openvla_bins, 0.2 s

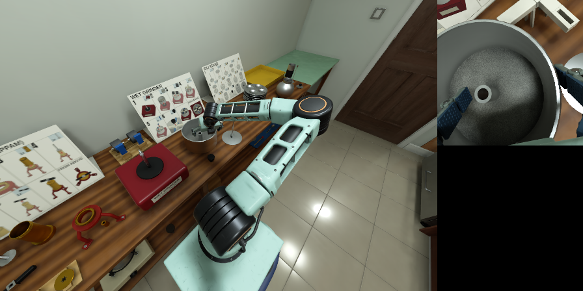R -72 -82 878, -16 19 97, 95 -22 20, 134. Base. Camera 672, 0 -66 -75

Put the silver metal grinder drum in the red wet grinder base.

128 134 135 128 128 128 248 128 128 128
